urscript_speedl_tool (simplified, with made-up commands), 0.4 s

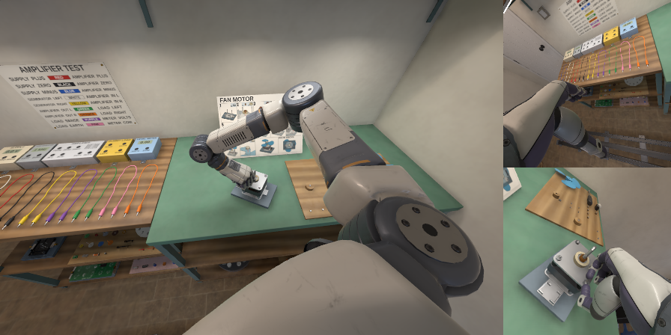R -31 531 411, 10 100 3, 98 -9 -18, 4, tips 18 33 106, 18 60 108, 7 44 74, -10 40 66, -21 39 59. L -518 226 -49, 0 100 0, 59 0 -81, 96, tips 15 12 123, 21 -106 124, 4 -106 125, -13 -107 122, -28 -104 102. Base. Camera 612, 0 73 69, 100 0 0

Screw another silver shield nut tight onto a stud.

right: speedl(in_tool([0.000, 0.000, 0.000, 0.00, 0.00, 0.00]), a=5)
right: rq_move(255)
right: set_thumb([-0.001, 0.005, 0.000])
right: set_index([0.001, -0.015, 0.001])
right: set_middle([0.000, 0.000, 0.000])
right: set_ring([0.000, 0.000, 0.000])
right: set_little([0.000, 0.000, 0.000])
left: speedl(in_tool([0.000, 0.000, 0.000, 0.00, 0.00, 0.00]), a=5)
left: rq_move(0)
left: set_thumb([0.000, 0.000, 0.000])
left: set_index([0.000, 0.000, 0.000])
left: set_middle([0.000, 0.000, 0.000])
left: set_ring([0.000, 0.000, 0.000])
left: set_little([0.000, 0.000, 0.000])
set_base([0.000, 0.000, 0.000])
